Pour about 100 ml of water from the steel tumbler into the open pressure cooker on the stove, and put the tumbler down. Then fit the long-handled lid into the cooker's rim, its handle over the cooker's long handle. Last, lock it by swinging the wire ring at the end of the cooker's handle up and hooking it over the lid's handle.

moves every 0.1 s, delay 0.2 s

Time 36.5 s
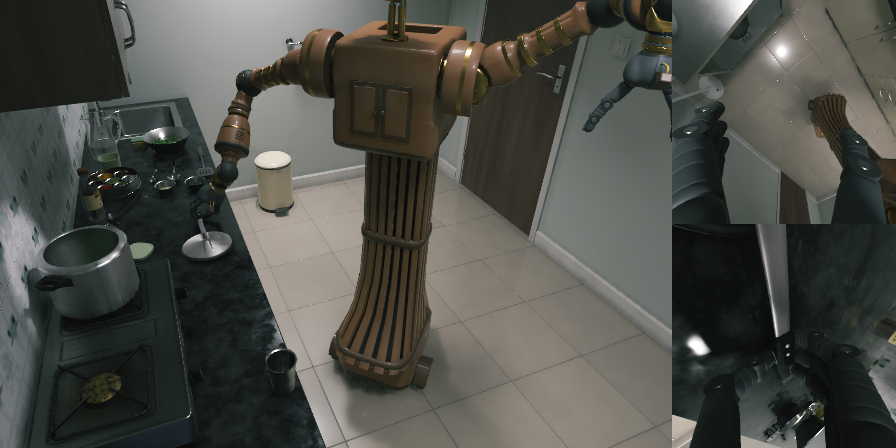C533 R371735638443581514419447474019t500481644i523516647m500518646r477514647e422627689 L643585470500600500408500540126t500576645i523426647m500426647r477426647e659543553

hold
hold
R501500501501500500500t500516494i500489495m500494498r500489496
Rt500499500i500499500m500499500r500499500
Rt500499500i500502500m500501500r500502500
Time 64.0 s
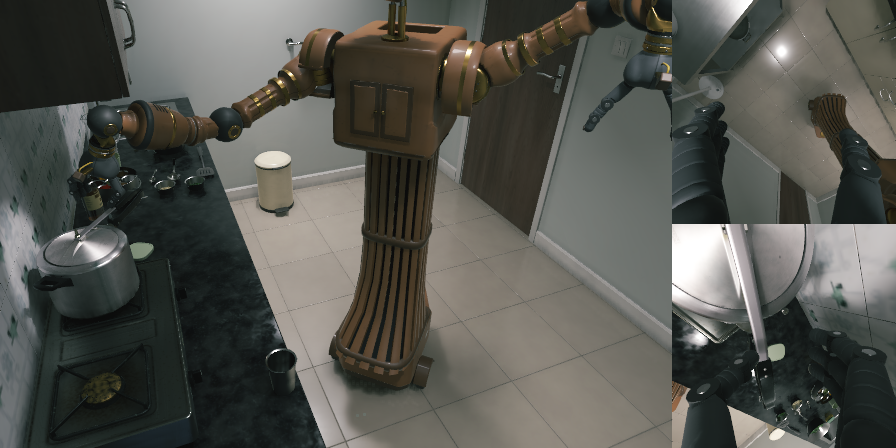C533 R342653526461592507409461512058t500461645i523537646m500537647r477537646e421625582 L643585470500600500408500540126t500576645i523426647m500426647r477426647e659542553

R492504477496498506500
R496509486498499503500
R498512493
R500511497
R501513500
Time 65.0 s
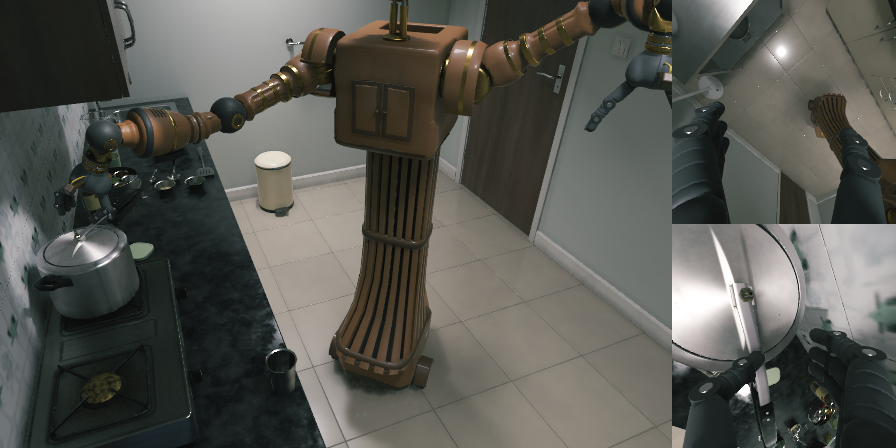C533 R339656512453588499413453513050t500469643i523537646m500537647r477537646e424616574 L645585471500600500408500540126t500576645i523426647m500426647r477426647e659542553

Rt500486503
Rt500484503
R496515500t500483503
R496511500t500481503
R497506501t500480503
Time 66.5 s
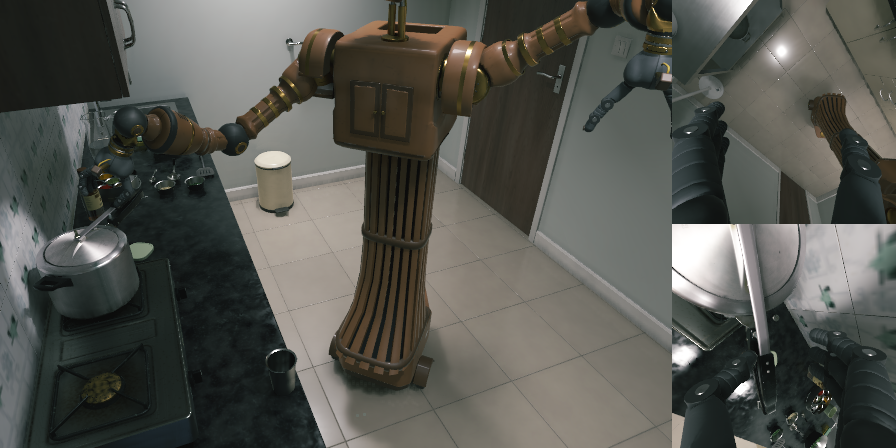C533 R347654533449586499415449512060t500459645i523537646m500537647r477537646e422641593 L643585470500600500408500540126t500576645i523426647m500426647r477426647e659542553

R511521545501500501500
R509523540
R506524532
R504524526
R502524524500500500500
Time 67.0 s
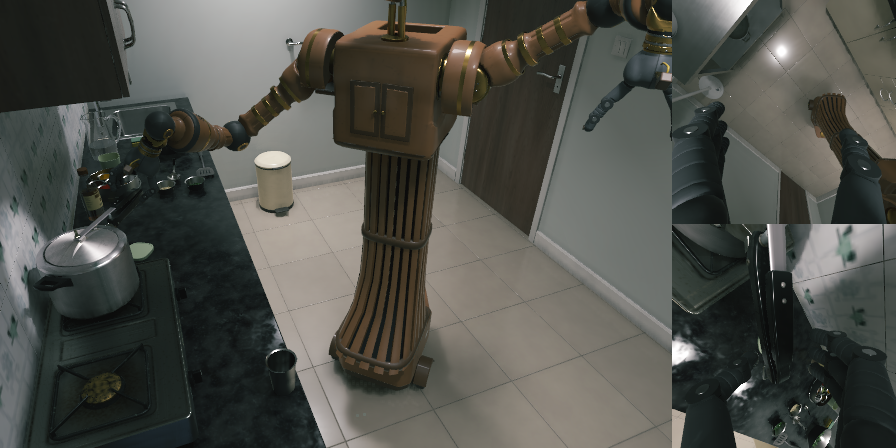C533 R353665557446584500416447512058t500461645i523537646m500537647r477537646e417651625 L643585470500600500408500540126t500576645i523426647m500426647r477426647e659542553

R499519520
R492509514
R489500509
R493494508
R498490508
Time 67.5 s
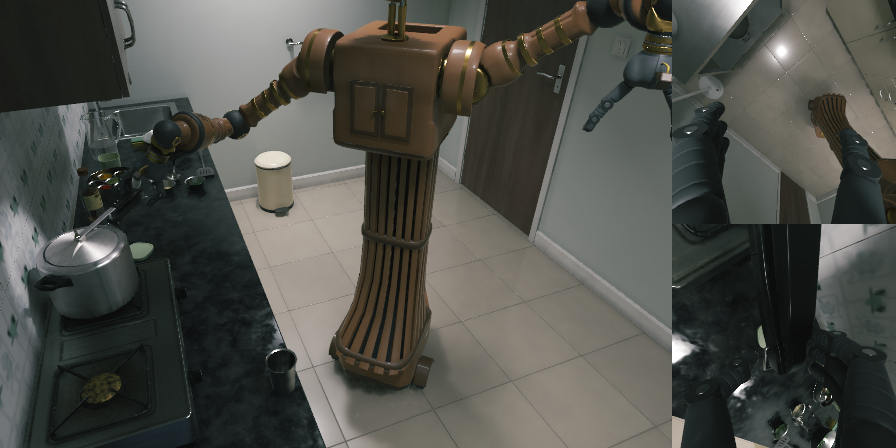C533 R351674567446584500416446512058t500461645i523537646m500537647r477537646e415649643 L643585470500600500408500540126t500576645i523426647m500426647r477426647e659542553

R500487507
R501485506t500501500
R501484503
R500485500
R499485497
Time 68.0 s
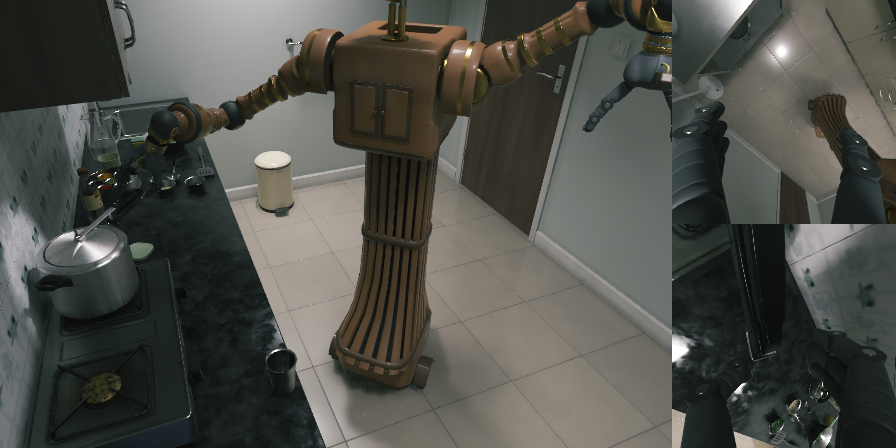C533 R350668571446584500416447512058t500461645i523537646m500537647r477537646e411642648 L643585470500600500408500540126t500576645i523426647m500426647r477426647e659542553

R499486494
R499488491
R499490491
R499492490
R500495491
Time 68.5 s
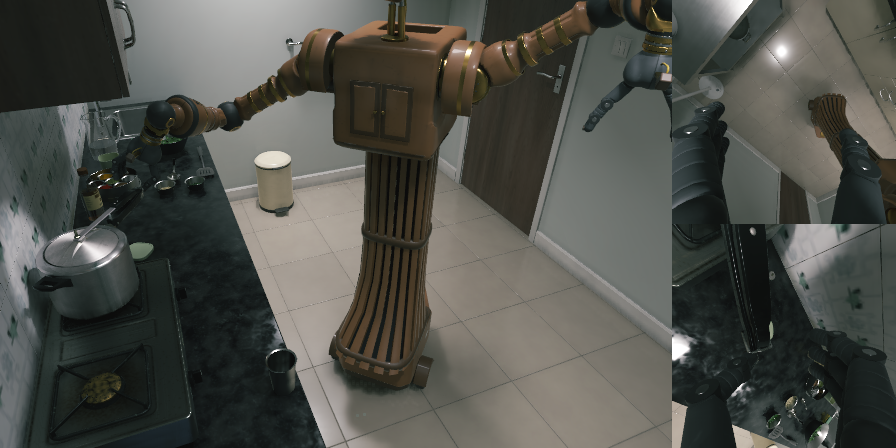C533 R350661568446584500416447512059t500460645i523537646m500537647r477537646e410642644 L643585470500600500408500540126t500576645i523426647m500426647r477426647e659542553

R500497493
Rt500501500
hold
R500500500
hold
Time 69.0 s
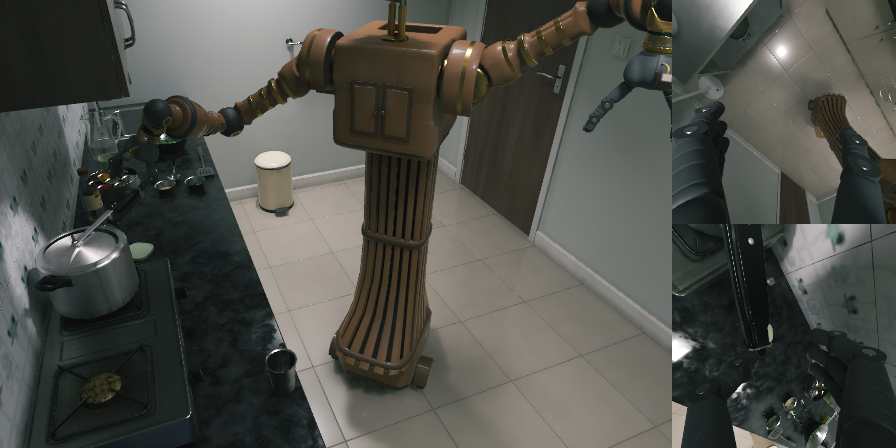C533 R350659565446584500416447512058t500461645i523537646m500537647r477537646e411644637 L643585470500600500408500540126t500576645i523426647m500426647r477426647e659542553

hold
R500499498
R500499497
R500500497
hold
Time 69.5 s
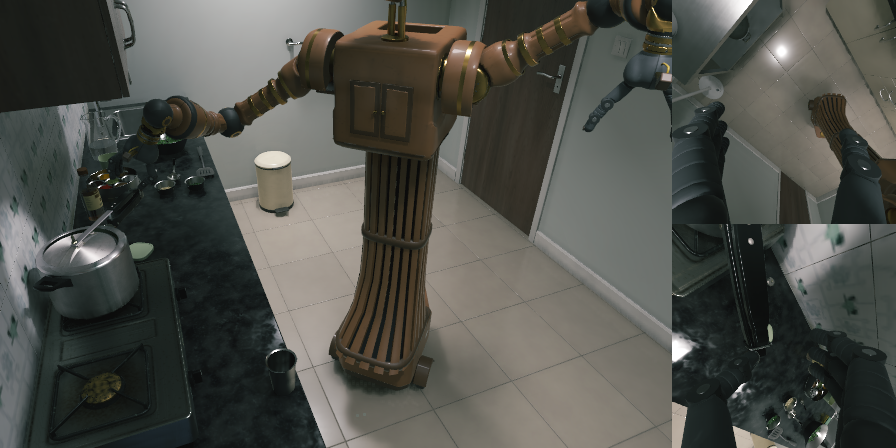C533 R350659564446584500416447512057t500461645i523537646m500537647r477537646e411644637 L643585470500600500408500540126t500576645i523426647m500426647r477426647e659542553

R500500498
hold
hold
R502500499
R505500500
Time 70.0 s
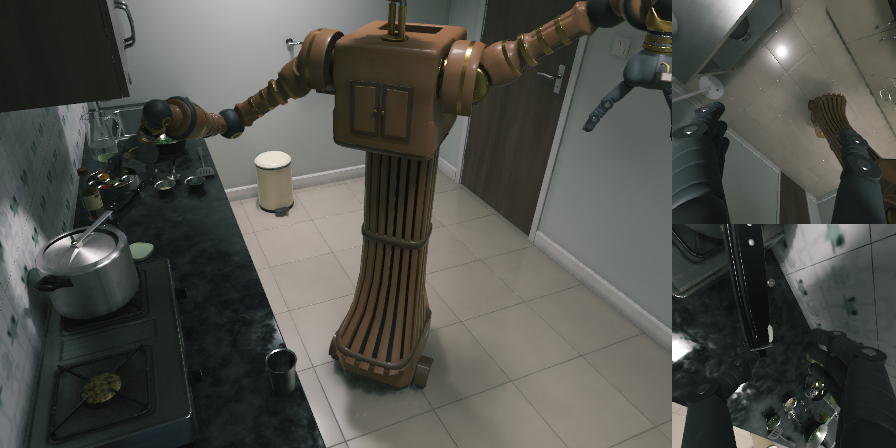C533 R350659564446584500416447512057t500462645i523537646m500537647r477537646e412645635 L643585470500600500408500540126t500576645i523426647m500426647r477426647e659542553

R509499500500501497500
R511498498501501494500
R505499486502501490500
R496501474503501487500t500499500
R493503468503501485500
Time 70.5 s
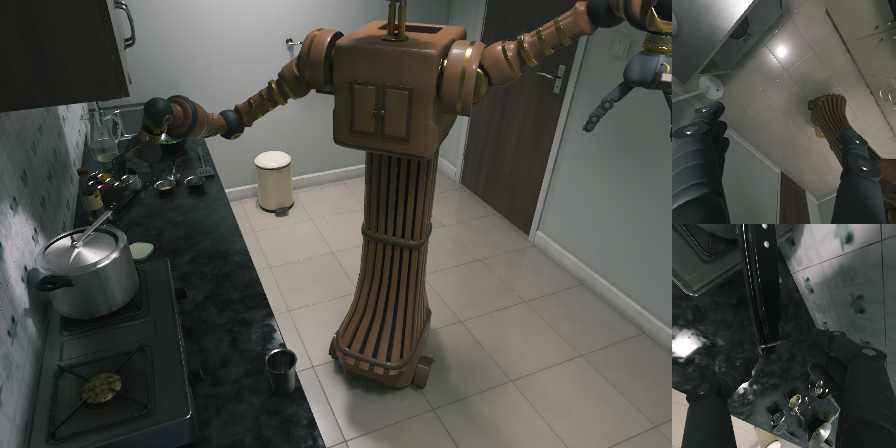C533 R353658563452588502413452512057t500462645i523537646m500537647r477537646e412645634 L643585470500600500408500540126t500576645i523426647m500426647r477426647e659542553

R492504467503502485500
R492504469503502486500
R494504473503501487500
R495504477502501489500
R495504480502501490500
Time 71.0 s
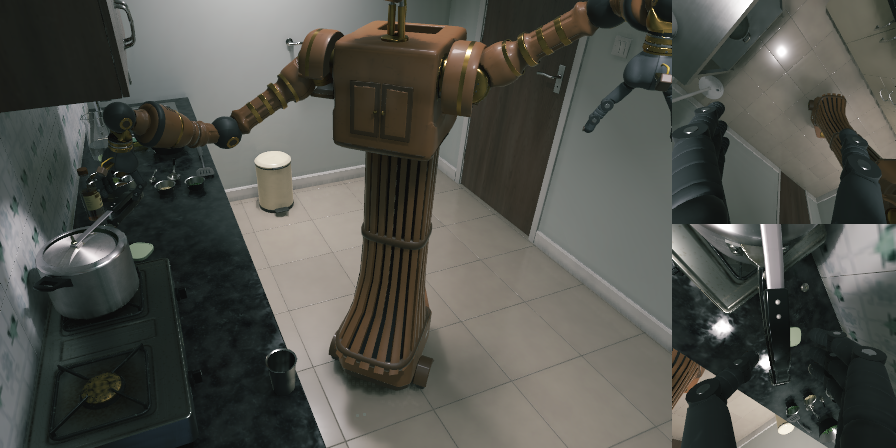C533 R350661546479597508403478513058t500461645i523537646m500537647r477537646e415639603 L643585470500600500408500540126t500576645i523426647m500426647r477426647e659542553

R496504484501501493500
R498503489501500495500
R499502494
hold
hold
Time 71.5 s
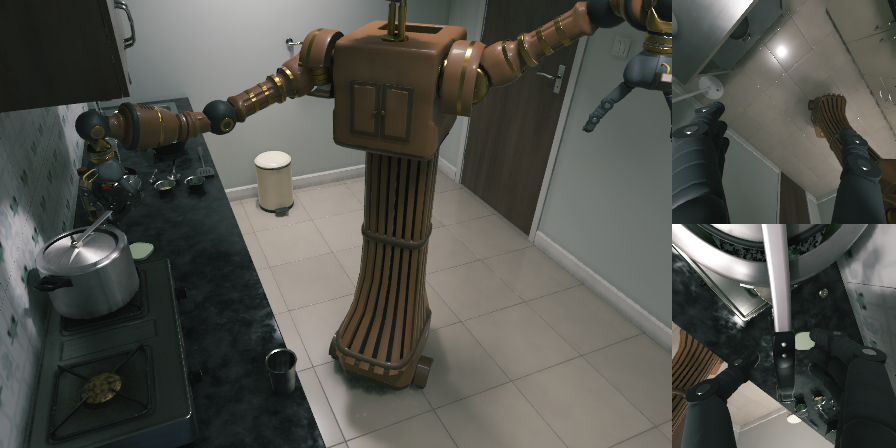C533 R349663537495599512401493513058t500461645i523537646m500537647r477537646e416620586 L643585470500600500408500540126t500576645i523426647m500426647r477426647e659542553

hold
hold
hold
R500500501t500505500i500495500m500495500r500495500
R500499502
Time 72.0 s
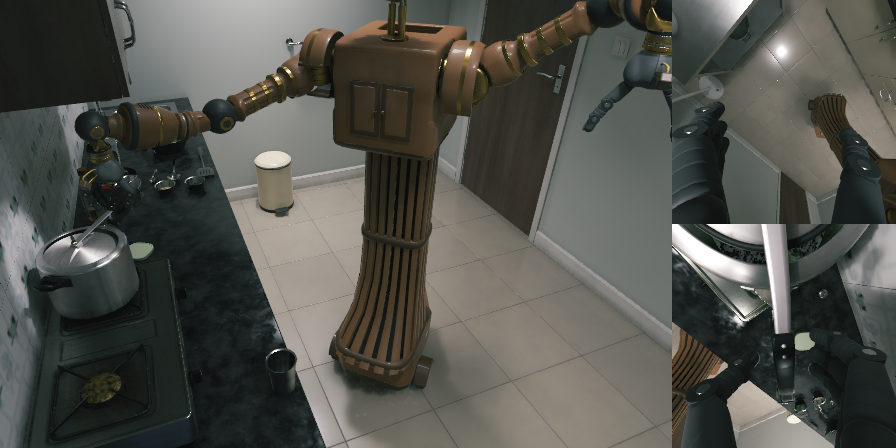C533 R349663537494599512401492513058t500461645i523537646m500537647r477537646e416619585 L643585470500600500408500540126t500576645i523426647m500426647r477426647e659542553

R500499502m500495500r500495500
Rt500505500i500495500m500495500r500495500
Rt500505500i500495500m500495500r500495500
Rt500505500i500495500m500495500r500495500
Rt500505500i500495500m500494500r500495500
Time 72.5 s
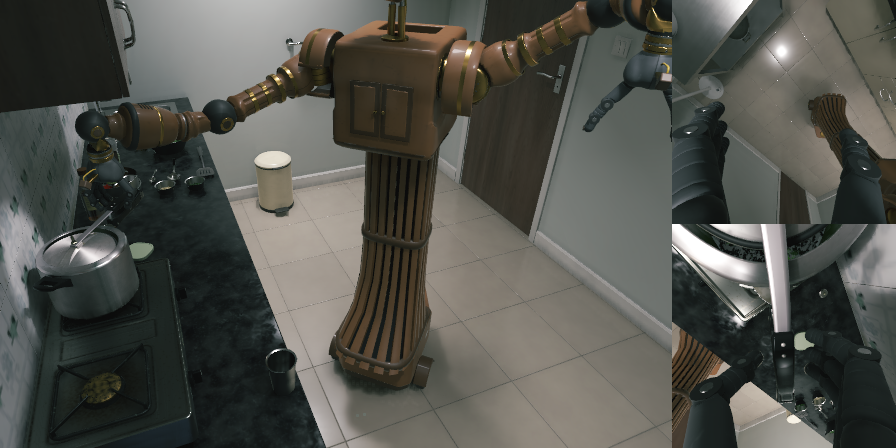C533 R349663537494599512401492513046t500467645i523532646m500531647r477531647e416620585 L643585470500600500408500540126t500576645i523426647m500426647r477426647e659542553

Rt500505500i500495500m500494500r500495500
Rt500505500i500495500m500494500r500495500
Rt500505500i500495500m500494500r500495500
Rt500505500i500495500m500494500r500495500
Rt500505500i500495500m500494500r500495500
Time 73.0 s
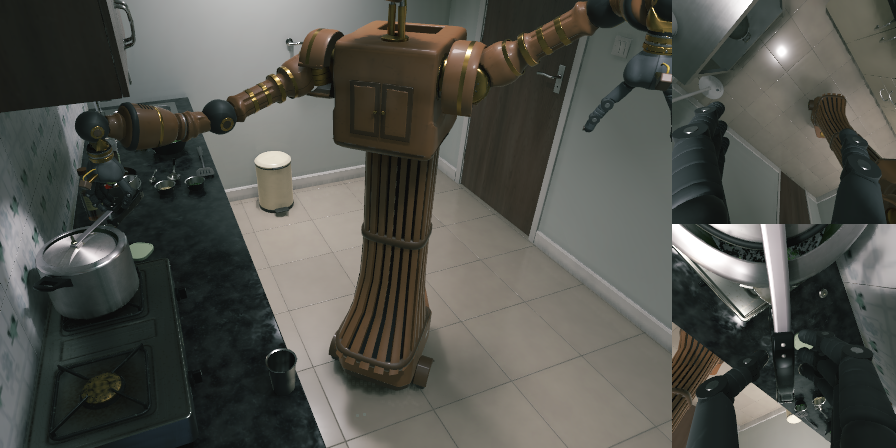C533 R349663537494599512401492513032t500473645i523524646m500523647r477524647e416620585 L643585470500600500408500540126t500576645i523426647m500426647r477426647e659542553

Rt500505500i500495500m500494500r500495500
Rt500505500i500495500m500499499r500495500
Rt500501500i500495500m500500499r500495500
Rt500505498i500498499m500495498r500497499
Rt500518493i500492497m500488497r500492497
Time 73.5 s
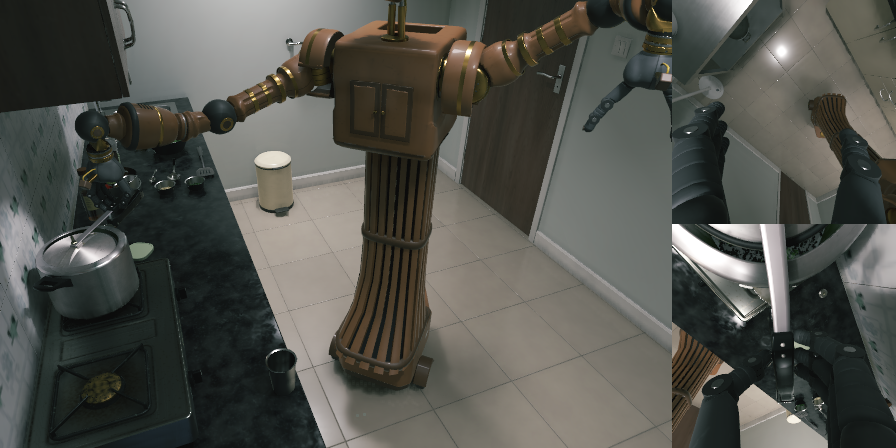C533 R349663537494599512401492513022t500478645i523519647m500518647r477518647e416620585 L643585470500600500408500540126t500576645i523426647m500426647r477426647e659542553

Rt500529486i500486494m500482494r500486494
Rt500532483i500483493m500481493r500483493
Rm500480492
hold
hold
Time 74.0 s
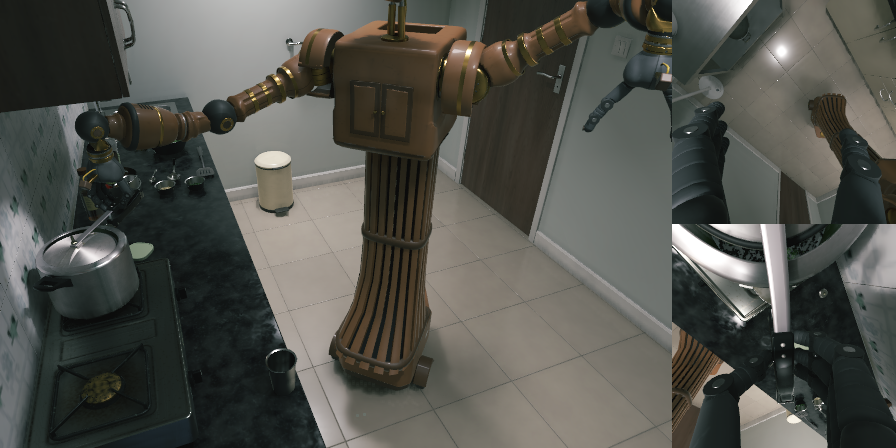C533 R349663537494599512401492513019t500481644i523517646m500517647r477516646e416620585 L643585470500600500408500540126t500576645i523426647m500426647r477426647e659542553

R501499501499501501500r500483493
R501500502498501502500
R501500504
R501500505499500501500
R501500507
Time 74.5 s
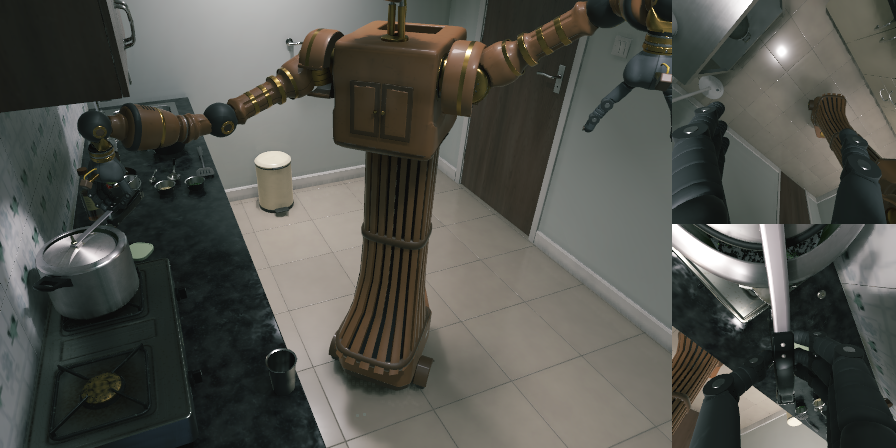C533 R349663537492599510401491514018t500481644i523517646m500517647r477517646e416623587 L643585470500600500408500540126t500576645i523426647m500426647r477426647e659542553

R501500508
R501500507
R501500507499500500500
R501500506
R500500505499501500500
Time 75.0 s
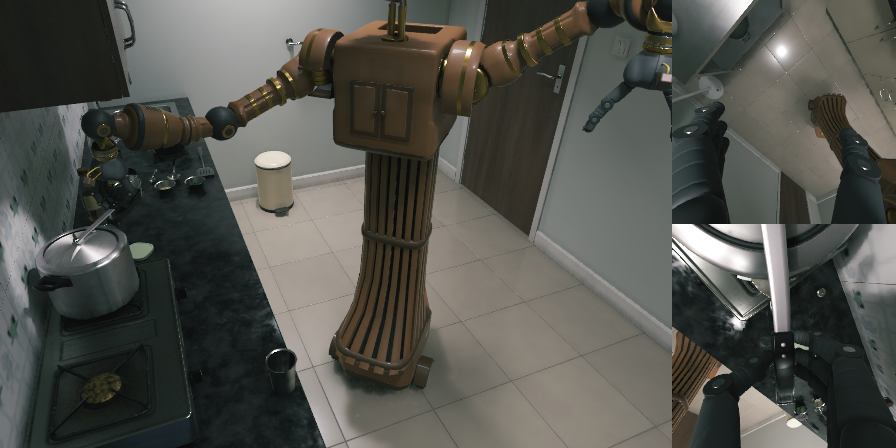C533 R349663540491599509401490514018t500481644i523517646m500517647r477516646e416627590 L643585470500600500408500540126t500576645i523426647m500426647r477426647e659542553

R500500504498501500500
hold
R500500503
R500500502500500500500
hold
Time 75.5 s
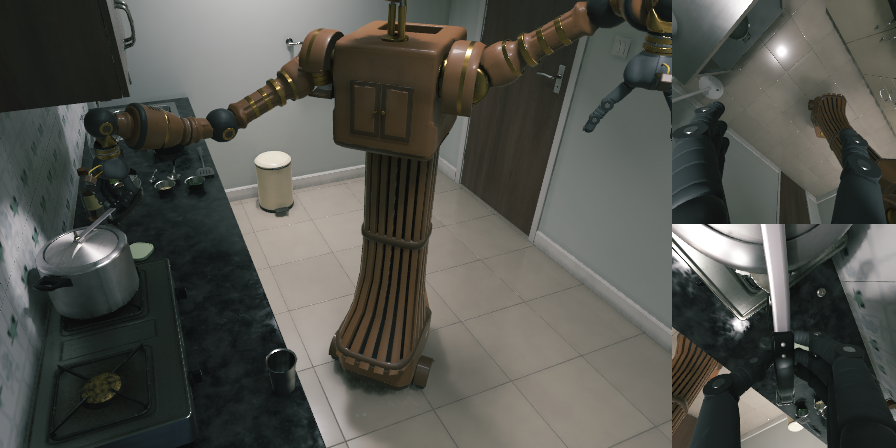C533 R350664541491599507402490515018t500481644i523517646m500517647r477516646e415629593 L643585470500600500408500540126t500576645i523426647m500426647r477426647e659542553

hold
R500499502499500501500
hold
R500499503498500502500
R500498503497500503500
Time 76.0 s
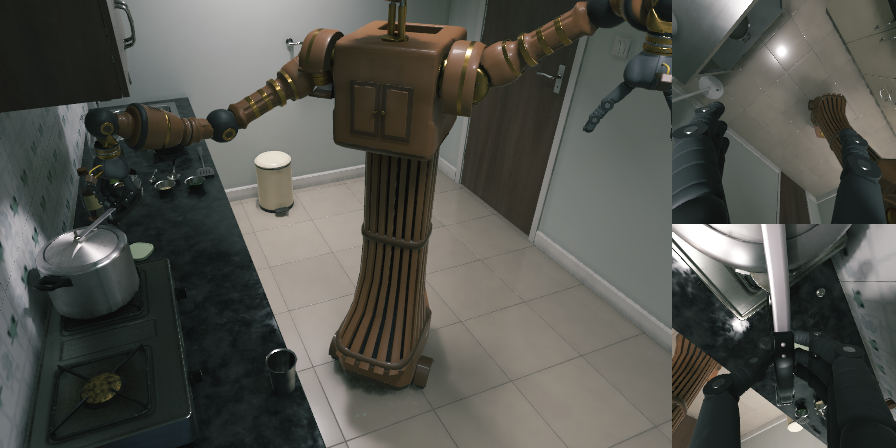C533 R350664541490599507402490515018t500481644i523517646m500517647r477516646e415630593 L643585470500600500408500540126t500576645i523426647m500426647r477426647e659542553

R500496503496500503500
R501494503496500502500
R501493503496500502500
R500491502495500502500
R500491502496500502500
